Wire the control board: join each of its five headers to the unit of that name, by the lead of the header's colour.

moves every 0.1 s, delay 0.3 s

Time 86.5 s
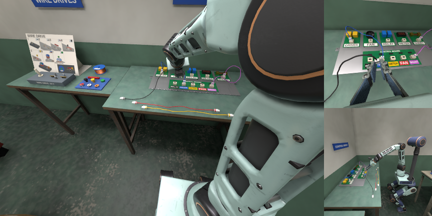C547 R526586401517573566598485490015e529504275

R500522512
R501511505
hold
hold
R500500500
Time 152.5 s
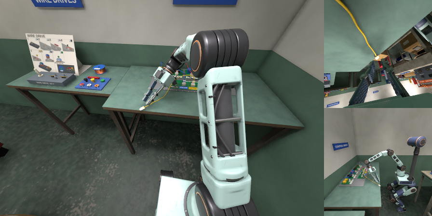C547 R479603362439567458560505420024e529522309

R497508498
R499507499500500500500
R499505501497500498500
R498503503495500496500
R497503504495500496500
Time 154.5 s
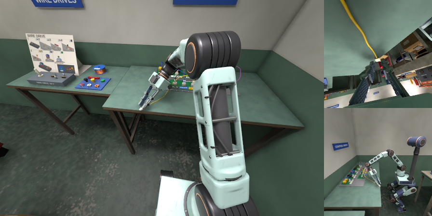C547 R474610361441567455561500420024e526526313

R501502500500501500492
R500501500500501500492
R500500500500500500492
hold
hold
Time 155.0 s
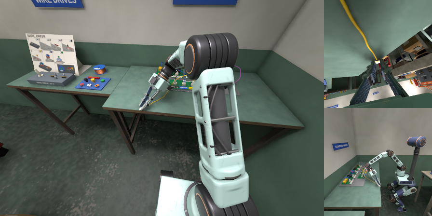C547 R474611361441567455561500420015e526526314

R503491502
R506481504
R512469508501500499500
R518461511502499499500
R527456516505499498500
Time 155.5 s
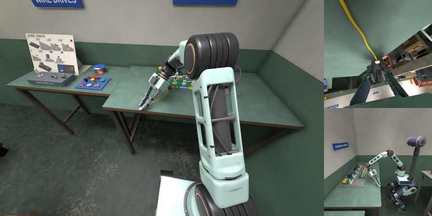C547 R475610361441567455561500421015e527526313

R534456520508498497500
R539456522512498496500
R542458523516499495500
R543458523522499493500
R542459523525499492500
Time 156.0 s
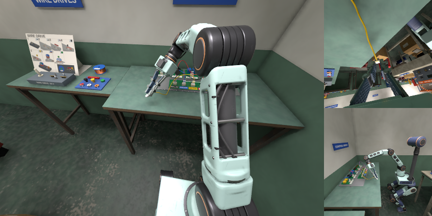C547 R489586369445574461563506422015e532521309

R542459523527498490500
R543459525528498489500
R543462526527497487500
R545465528525495486500
R547470530523495484500
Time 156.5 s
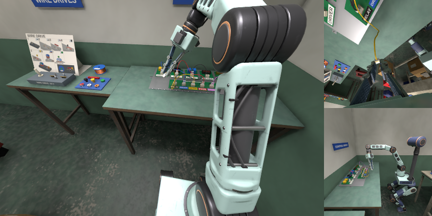C547 R512564382458591497567529432015e537512296

R550474532522495483500
R550481533520495483500
R551486536518495483500
R552492538517495484500
R552497538516495484500
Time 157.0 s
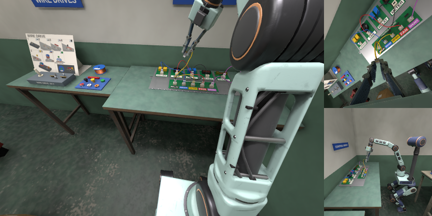C547 R538547398482592535582534453015e539509291

R552500539516495484500
R550502539515496485500
R551504539515496486500
R548509537513495487500e509508513
R541521532510496489500
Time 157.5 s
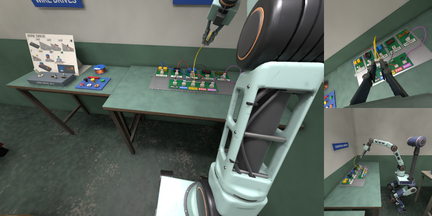C547 R566543418504580561594518470015e543511294

R532534526507497491500
R519544517503496494500
R508549508499496496500
R502553503496497498500
R500552501495498500500
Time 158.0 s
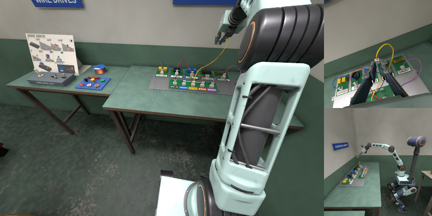C547 R588553435514565574598503480015e549516301

R499552501494498501500
R500551501493498501500
R500549500495499501500
R499544500497500501500
R499532500
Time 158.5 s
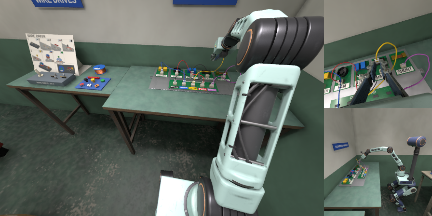C547 R590581437511571570599499485015e552521307

R500523501
R500511500
hold
hold
hold
